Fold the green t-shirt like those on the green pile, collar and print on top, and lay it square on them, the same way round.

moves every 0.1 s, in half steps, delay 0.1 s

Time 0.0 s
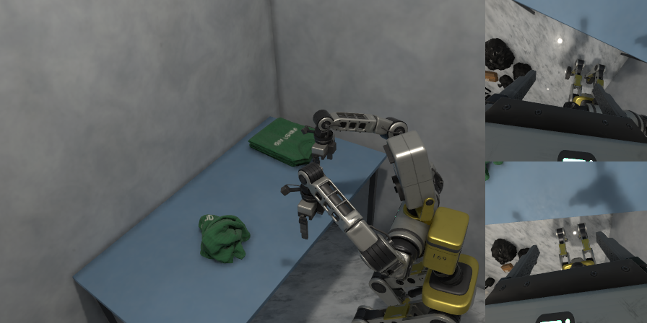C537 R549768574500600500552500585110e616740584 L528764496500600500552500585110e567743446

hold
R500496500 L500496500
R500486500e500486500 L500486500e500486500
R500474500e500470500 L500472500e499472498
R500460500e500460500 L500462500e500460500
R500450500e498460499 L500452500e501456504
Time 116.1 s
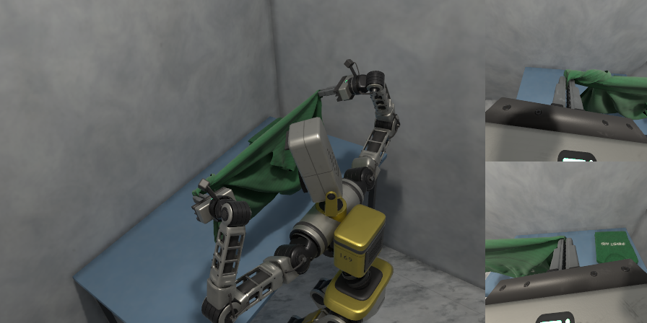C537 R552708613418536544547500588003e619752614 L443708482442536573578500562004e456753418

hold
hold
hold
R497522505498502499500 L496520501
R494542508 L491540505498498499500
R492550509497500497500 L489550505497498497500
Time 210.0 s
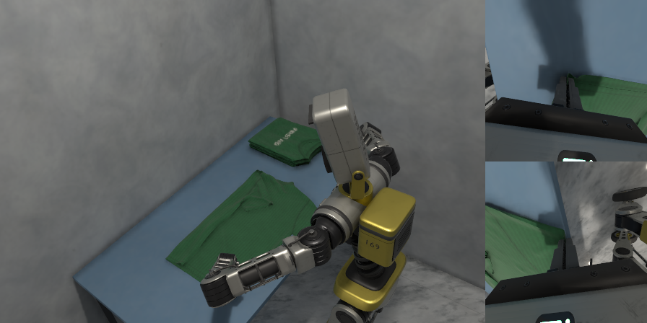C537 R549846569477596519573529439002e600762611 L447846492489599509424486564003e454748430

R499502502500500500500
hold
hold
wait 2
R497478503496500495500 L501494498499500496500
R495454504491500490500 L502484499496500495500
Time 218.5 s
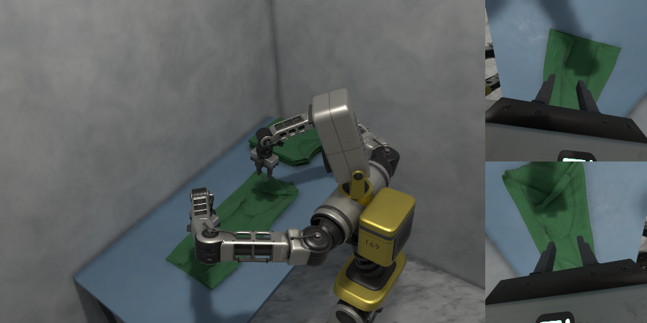C537 R491792598491599508576513436041e566730608 L433797525494600505424492564042e451728453

R506492490498500499500
R499502498 L501500502
hold
L502502501500502500500
L504514505500514500500
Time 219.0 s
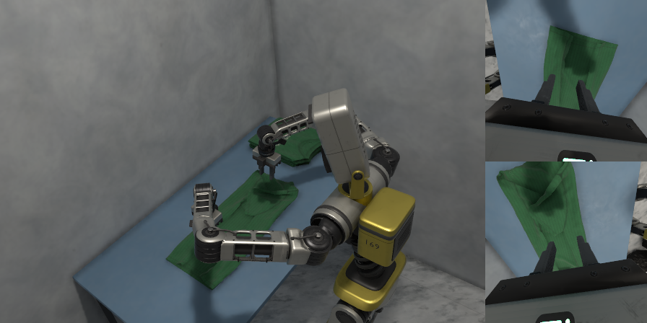C537 R493789595492599506576510436041e567728608 L435794526492599506424490564042e451726452

L507526510498528499500
L510530514498534499500
L513530515498534501500
L512530513498534501500
L510530514498534501500
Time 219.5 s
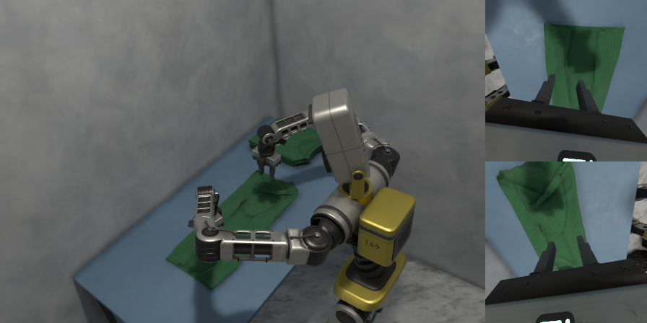C537 R493789595492599506576510436041e567729608 L437799528494600506438491578042e451729455

L510530514498534501500
L512532513498534499500
L512530513498534499500
L510530514498534501497e501508518
L510530514498534501500
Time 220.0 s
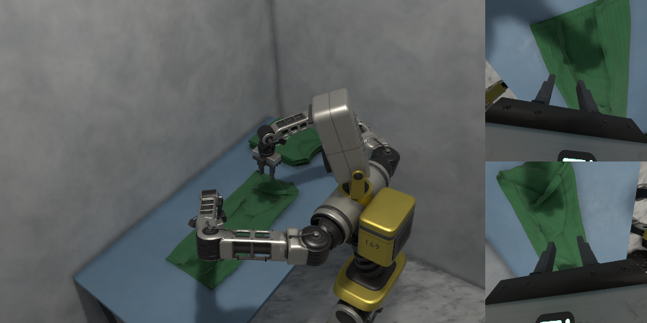C537 R493789595492599506576510436041e567729608 L441808532496600506470494595042e450734460

L512530513498534501500
L512530513498534499500
L510530512498534499500
L510530514498534501500
L510530514498534501500
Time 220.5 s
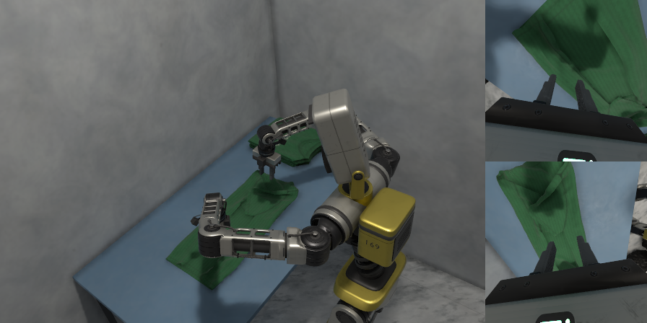C537 R493789595492599506576510436041e567729608 L443817536499600504502496600039e451738466

L512530513498534501500
L510530512498534501500
L512530511498534501500
L510530514498534501500
L510530514498534499500
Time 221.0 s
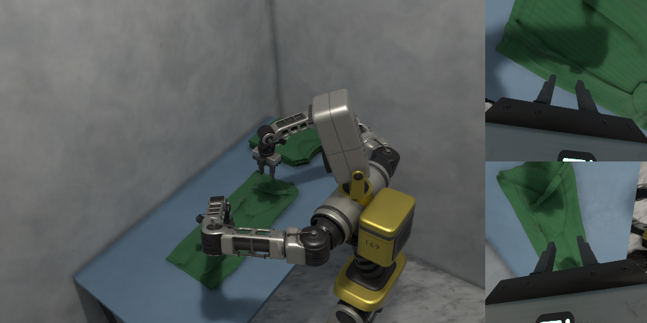C537 R493789595492599506576510436041e567729608 L446825539499600503534498594039e452743471

L510530514498534499497
L512530513498534501500
L510530512498532501500
L506528507498520501500
L501526502
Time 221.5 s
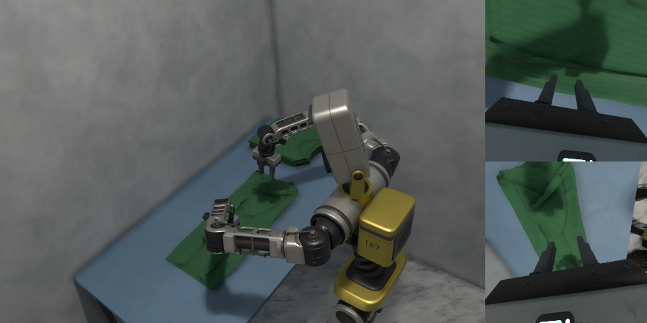C537 R493789595492599506576510436041e567729608 L449833543500600500562500578036e454748477

L500526500
L500526500
L500526500
L500526500
L500526500
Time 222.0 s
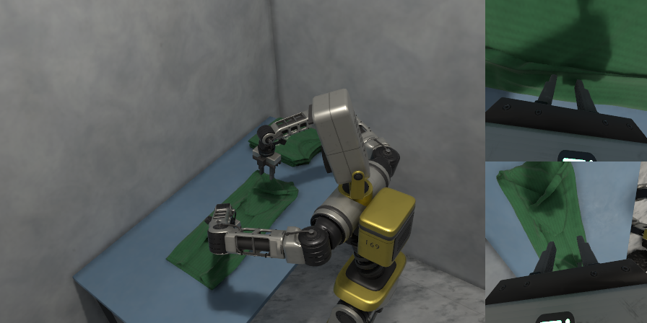C537 R493789595492599506576510436041e567729608 L449840543500600500564500577036e455752479

L500524500
L500514500
L500504500
hold
hold
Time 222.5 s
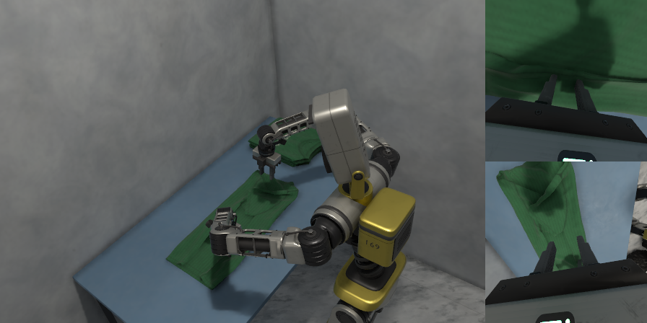C537 R493789595492599506576510436041e567729608 L449845543500600500564500577036e456755480

L500502500500500500493
hold
L500502500500500500490
hold
L499500498500500500509
hold
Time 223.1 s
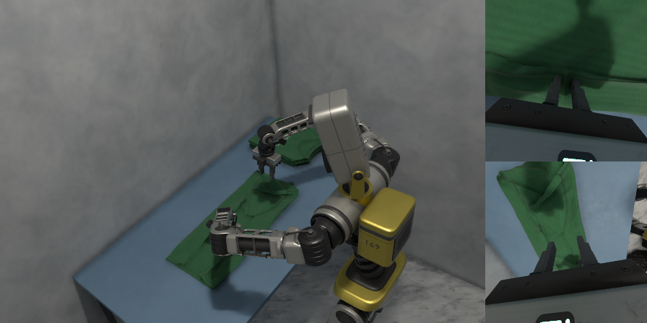C537 R493789595492599506576510436041e567729608 L449845543500600500564500577021e456755480

hold
L500502500500500500492
hold
hold
hold
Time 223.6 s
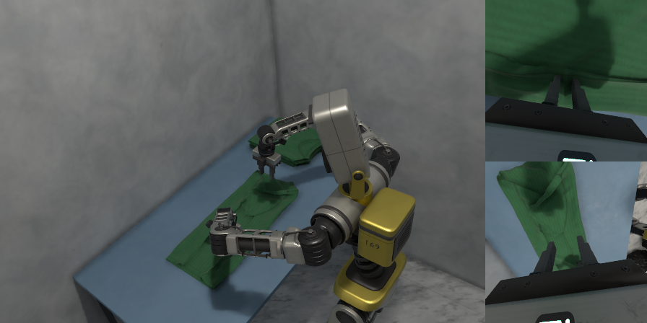C537 R493789595492599506576510436041e567729608 L449845543500600500564500577022e456755480

L500502500500500500495
hold
L500500500500500500493
hold
L500502500500500500497
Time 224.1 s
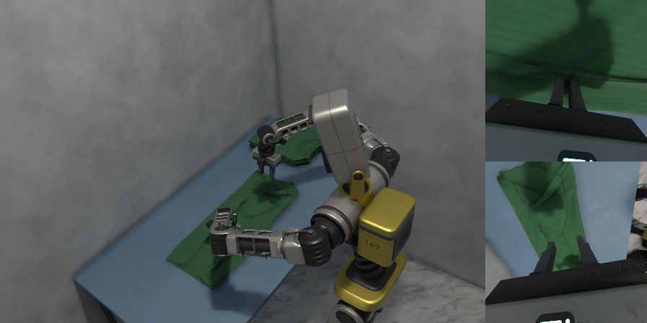C537 R493789595492599506576510436041e567729608 L449845543500600500564500577011e456755480

hold
L500500500500500500495
hold
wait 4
L497494503
L495484504
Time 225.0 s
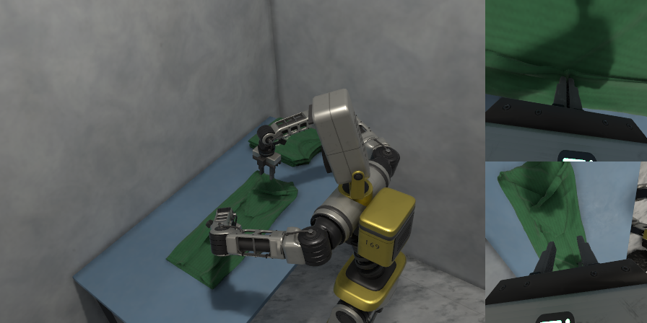C537 R493789595492599506576510436041e567729608 L449845543500600500564500577002e456755480

L495480505
L493480506e499484504
L490488507
L488498510
L489504512
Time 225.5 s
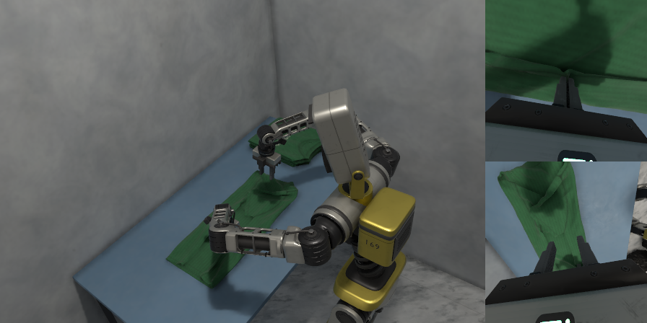C537 R493789595492599506576510436041e567728608 L448841544500600500564500577002e455752481

L487502512
L487502512
L488502510
L493502506
hold
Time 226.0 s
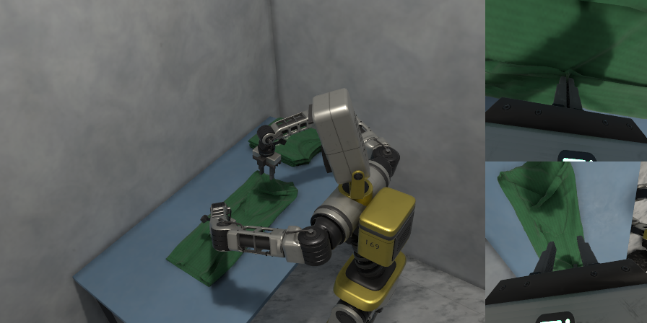C537 R493789595492599506576510436041e567729608 L444841547500600500564500577002e457754484

hold
hold
hold
L498502501500500500510
L498504501500500500522
L500506500
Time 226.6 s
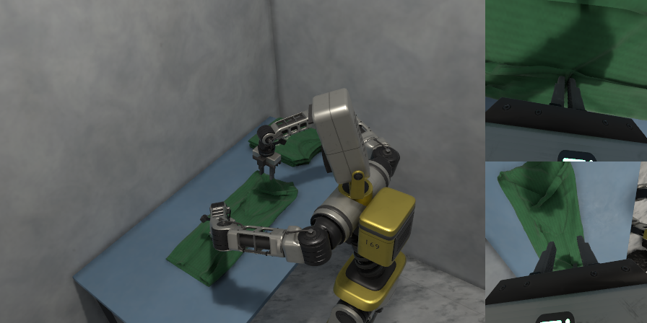C537 R493789595492599506576510436041e567729608 L444842548500600500564500577012e457754485

L500506500500500500512
L500506500
L500502500
L500480500
L500456500
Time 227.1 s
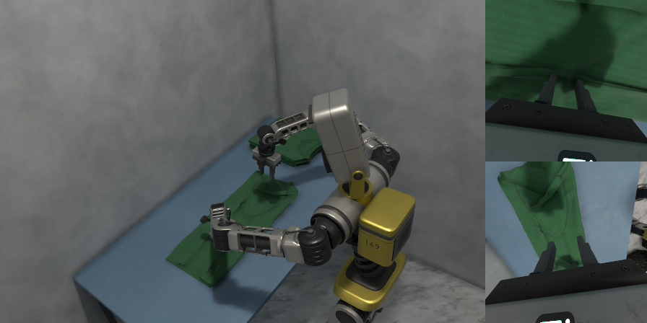C537 R493789595492599506576510436041e567729608 L444843548500600500564500577036e458755485

L500444500
R499498498500496500500 L500446500
R503498489499484498500 L495454497501500502500
R506496477499472498500 L493462496503500503500
R507496473501468498500 L490464494503500503500
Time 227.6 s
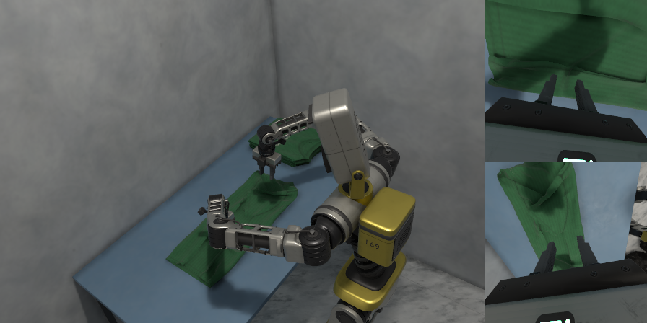C537 R493789594492600506580510440041e567728608 L443830548499600501564500577036e455748481

R509496473501466498500 L491464496503500503500
R509496473499466498500 L491464496503500503500
R507496475499466498500 L491464496503500503500
R507496473499466496500 L491464496503500503500
R509498473501466496500 L490464494504500505503
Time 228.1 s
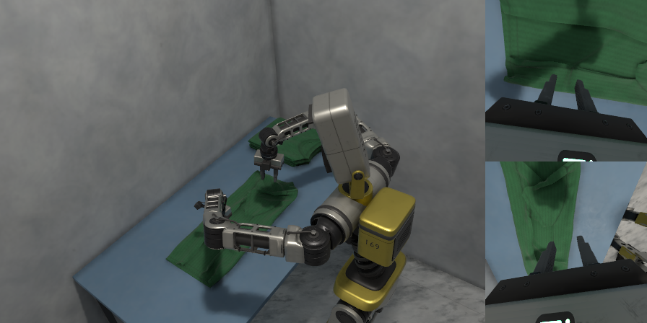C537 R495788586492600504594508468041e567728608 L441820546496600504564500577036e453742477

R509498473501466498500 L490464494504500505500
R507496473499466498500 L491464496503500503500
R507496473499466498500 L491464496503500503500
R507496473499466498500e495492497 L491464496503500503500e501474487
R509496473499466496500 L488464495504500505500
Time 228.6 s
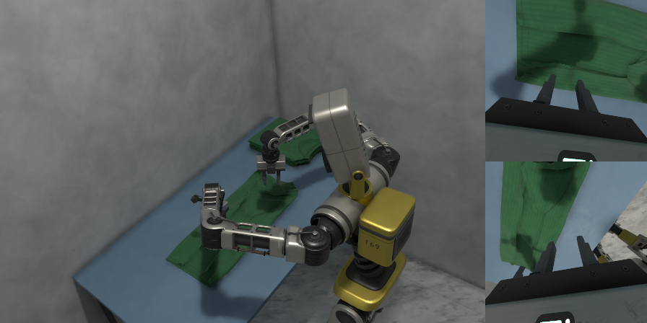C537 R497787579494600502600506500041e566728608 L438810545492599507564500577039e452736472

R509496474501466496500 L490464494504500505500
R507496475501466498500 L493464496503500503500
R509496473499466498500 L491464496503500503500
R509496473499466498500 L491464496503500503500
R509496473499466498500 L491464496504500505500
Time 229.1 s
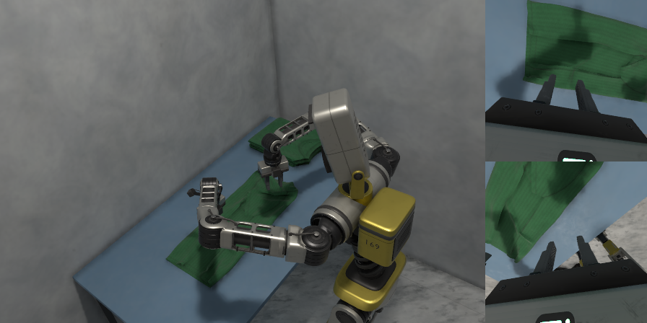C537 R500786572496600501595503532041e565727607 L436800544487599510564500577039e452731468

R507496475499466498500 L490464494504500505500
R507496475501466498500 L490464494503500503503
R509498473501466496500 L489464497503500503500
R509496473499466496500 L491464496503500503500
R507496475499466498500 L490464494504500505500
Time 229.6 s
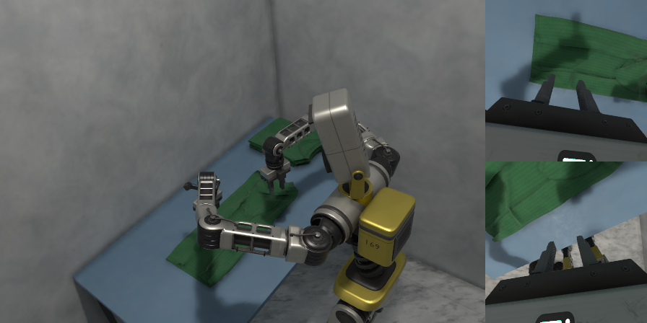C537 R502785564499600500579501561041e562727605 L433790543484598514564500577042e452727465

R508496477499468498500 L491466496503500503500
R506498484499480498500 L495480497502500501500
L498494499
hold
hold
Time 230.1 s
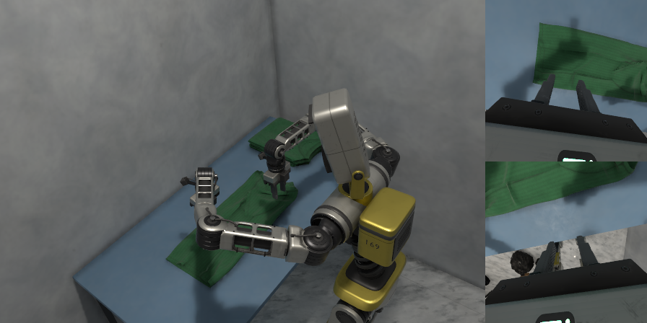C537 R504784559500600500564500577041e560727604 L431784542481597516564500577042e452724462

hold
B500500504
B500500510
L500500500 B500500518
B500500525
R498500499 L499500498 B500500532
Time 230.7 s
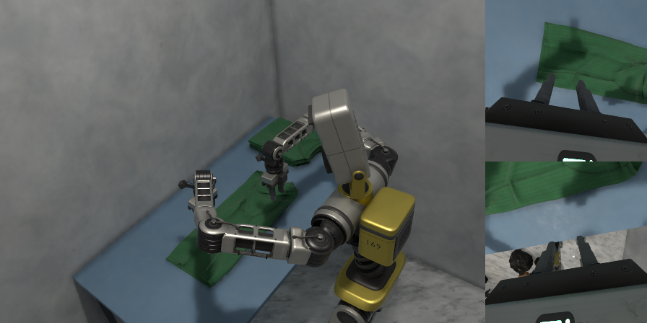C537 R501784557500600500561500579041e557727604 L429784537481597515561500579042e453724459

B500500539
B500500546
L499500498 B500500552
B500500557
L499500498500498500500 B500500562
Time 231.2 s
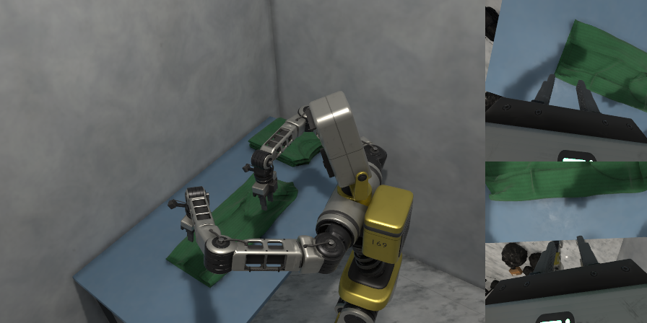C537 R490784544500600500547500588041e539727600 L423784512478597512547500588042e459724440

B500500567
B500500572
B500500575
R499500498 B500500578
B500500580
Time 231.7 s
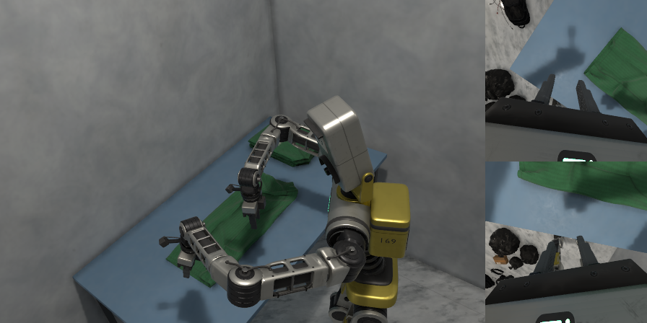C537 R479784521500600500522500598041e511727589 L422784472476597506521500598042e476724413

B500500582
B500500583
B500500583
B500500583
B500500582
